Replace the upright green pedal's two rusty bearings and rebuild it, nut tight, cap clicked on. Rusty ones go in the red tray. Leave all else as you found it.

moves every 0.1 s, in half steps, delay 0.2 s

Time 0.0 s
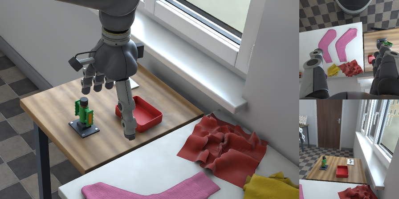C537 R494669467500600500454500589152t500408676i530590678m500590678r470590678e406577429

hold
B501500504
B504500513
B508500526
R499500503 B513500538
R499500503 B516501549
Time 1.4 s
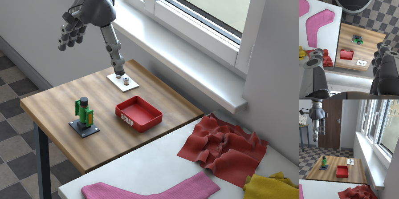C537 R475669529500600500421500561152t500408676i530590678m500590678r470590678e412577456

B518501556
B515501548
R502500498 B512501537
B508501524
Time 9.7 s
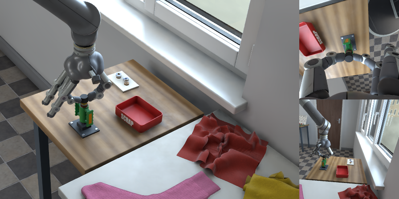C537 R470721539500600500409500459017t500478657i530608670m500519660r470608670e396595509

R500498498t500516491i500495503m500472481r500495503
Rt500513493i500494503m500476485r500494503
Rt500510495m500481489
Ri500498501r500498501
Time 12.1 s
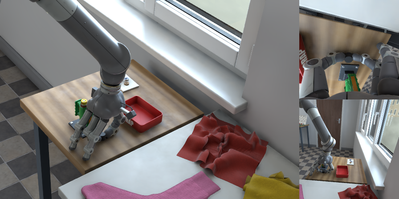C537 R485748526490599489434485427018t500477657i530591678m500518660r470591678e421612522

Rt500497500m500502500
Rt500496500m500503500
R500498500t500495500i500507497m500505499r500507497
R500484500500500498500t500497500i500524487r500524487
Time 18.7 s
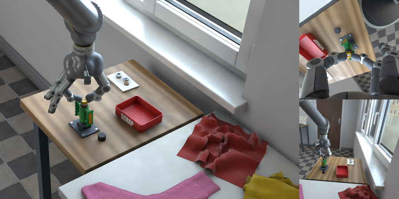C537 R470722539500600500407500463009t500482659i530594677m500514661r470605672e435586475

R500500500500492500500
hold
hold
R500500500500500502500t500513492m500478487r500502499
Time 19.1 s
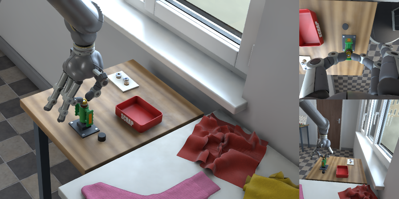C537 R470722539500600500421500439009t500482659i530594677m500514661r470605673e435586475

R500500500500498500500t500501500m500499500r500501500
R500500500500498500500t500498500m500501500
Rt500497500m500503500
Rt500496500m500505500
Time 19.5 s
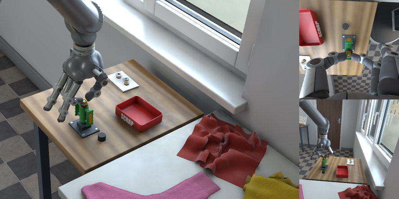C537 R470722539500600500422500438009t500481659i530594677m500514662r470605672e436586475

R500502500500508500500t500496499i500510495m500506499r500507495
R500500500500546500500t500499499i500517491m500503499
R500500500500586500500i500521487r500514490
R500500502500604500500i500519487r500512491
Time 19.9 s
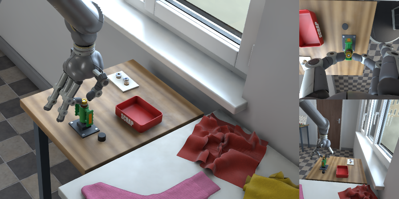C537 R470722539500600500413500450018t500478659i530603673m500519661r470606672e435586475

R498500502500606500500i500513490
R500500500500608500500i500509493r500510492
R500500500500608500500t500501500i500505496r500508493
R500500500500608500500
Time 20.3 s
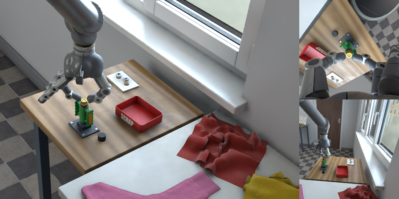C537 R470722539500600500404500529018t500478658i530622660m500519661r470618662e431585479

R502500502500608500500i500501499r500503497
R502500500500606502500
R500500500500606502500
R500500500498608500500i500502498
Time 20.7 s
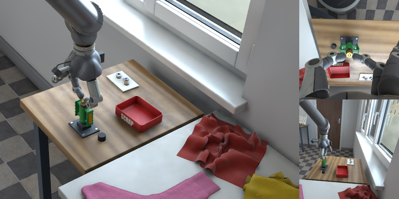C537 R470722539500600500457499590017t500479658i530623658m500519661r470624657e427585482

R500498500498608500500
R500500500500608500500
R502500498500608500500
R500500498500606500500
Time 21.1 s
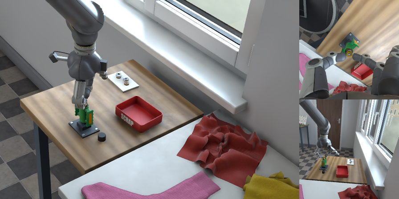C537 R471722539500600500538500593017t500479658i530623659m500519661r470625657e423585485

R500500500500606500500
R500500500500608500500
R500500500500608500500
R500500498500608500500
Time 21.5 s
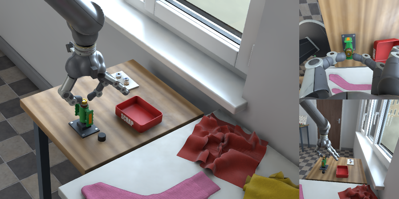C537 R471722539500600500594500535017t500479658i530623659m500519661r470625657e419585488

R500500498498606500500
R498500498498606500500
R498500500500608500500
R500500500500608500500
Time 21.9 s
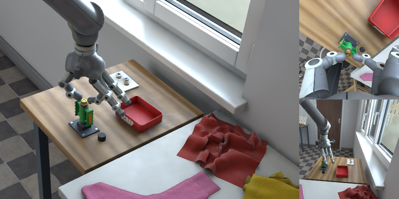C537 R471722539500600500589500454017t500479658i530623659m500519661r470625657e415586492

R500500500500608500500
R498500500500612500500
R498500498500614500500
R500500500498612500500
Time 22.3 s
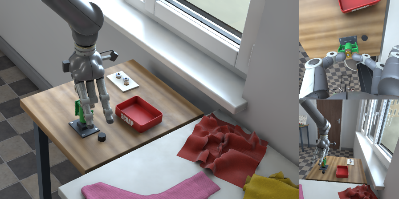C537 R470722539499600500524501403017t500479658i530623659m500519661r470625657e409588497

R500500502498612500500
R498500502498612500500
R498500500500612500500
R500502500500610498500
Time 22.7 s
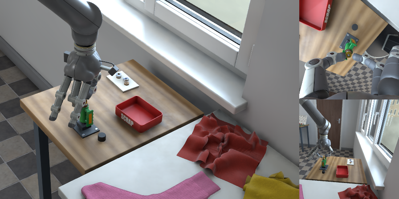C537 R470722539499600500441500419017t500479658i530623659m500519661r470625657e402591504

R500502500500574500500
R500500500500528500500
hold
hold
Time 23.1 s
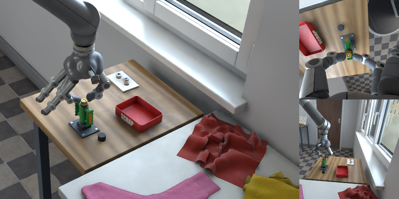C537 R470722539500600501407500462017t500479658i530623659m500519661r470625657e396595509

Rt500503499i500502498m500497499
Rt500505499m500494499
hold
Rt500504500i500502498m500495500
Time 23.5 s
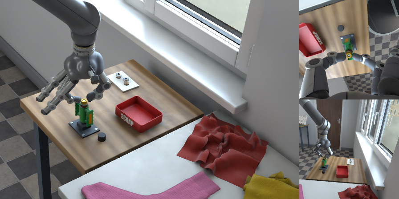C537 R470722539500600500408500462013t500481658i530623659m500517660r470625657e396595509

Rt500500499m500498499
Rt500503497i500500499m500493496r500496504
Rt500507495i500496503m500487492r500493506
Rt500509495i500493505m500485492r500493506
R500500500500496500500i500493505r500492506
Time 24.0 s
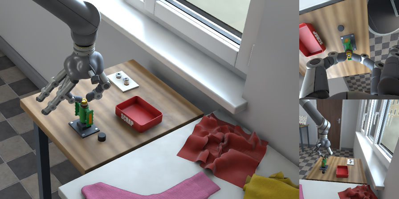C537 R470722539500600500408500462010t500481658i530620661m500515660r470623658e396595509

R500500500500460500500t500510495i500496503m500484491r500492506
R500500500500416500500i500499501r500492506
R500500500500392500500i500501499r500492505
R500500500500386500500i500501499r500492505
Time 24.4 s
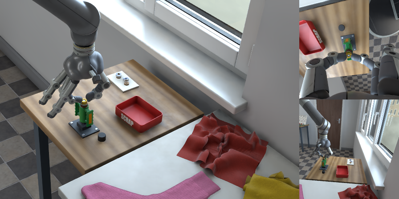C537 R470722539500600500418500443010t500481658i530607671m500515660r470614666e399593506

R500500498500386500500r500492505
R500500498500386500500i500497502r500492505
R500500498500386500500i500495503r500493504
R500500498500388500500
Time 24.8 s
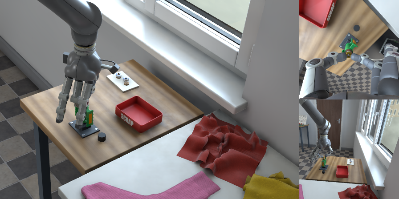C537 R471722539500600500491500400010t500481658i530608670m500515660r470604672e407589499

R498500496500390500500
R498500496500392500500
R498500496500392500500i500498501r500498501
R500500496500392500500
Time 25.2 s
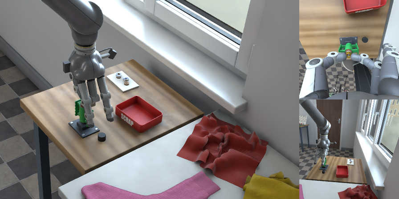C537 R471722539500600500570500428010t500481658i530604673m500514660r470599675e413587494

R500500494500392500500
R500500494500392500500i500498501
R500500494500392500500
R502500494500394500500
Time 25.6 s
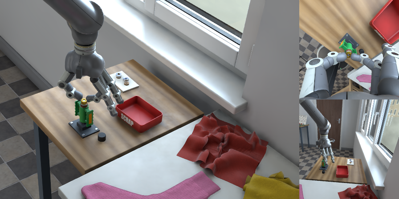C537 R470722540500600501600500504010t500481658i530602673m500515660r470597676e418586490

R502500494500394500500
R502500494500392500500i500498501
R504500494500392500500
R504500494500394500500
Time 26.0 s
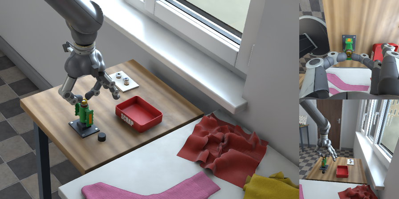C537 R470722540500600500565500576010t500481658i530601674m500515661r470597676e422585486

R504500494500392500500
R504500496500392500500
R504500496500394500500
R504500496500392500500
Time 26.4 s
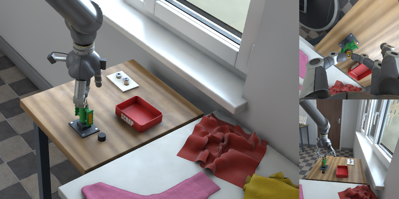C537 R470722540500600500487500599010t500482658i530599675m500515661r470597676e426585483

R504500498500392500500
R504500498500394500500
R504500498500392500500
R504500498500392500500
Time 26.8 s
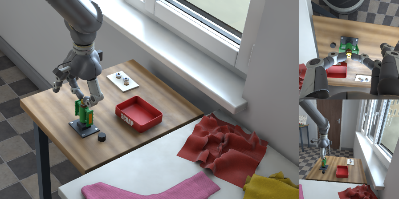C537 R470722539500600500418500558010t500482658i530599675m500515661r470597676e430585479

R504500500500392500500
R502500500500392500500
R502500500500394500500
R502500500500426500500
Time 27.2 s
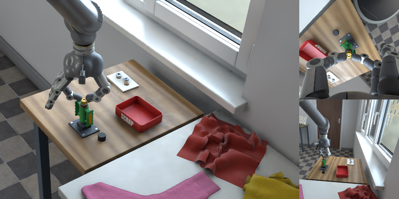C537 R470722539500600500402500478010t500482658i530599675m500515661r470597676e434586476

R500500500500470502500
hold
hold
R500500500500500500500t500509495i500499500m500485491
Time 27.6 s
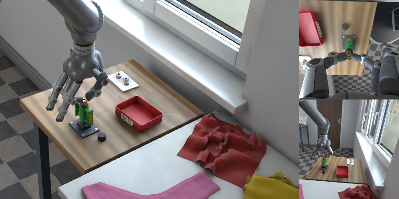C537 R470722539500600500421500438010t500482658i530599675m500515661r470597676e436586474

R500500500500498500500t500504498m500493497
Rt500499500i500501500m500501500
R500502500500508500500t500498500i500501500m500502500
R500502500500546500500t500496500m500504500
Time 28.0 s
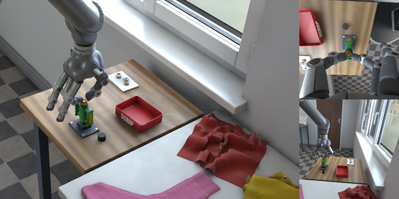C537 R470722539500600500422500438010t500482658i530598675m500515661r470597676e436586474

R498500500500584500500t500497500i500504498m500504500r500505497
R498498502500604500500i500513492r500515491
R500500500500608500500i500518488r500520487
R502500500500608500500i500516488m500500499
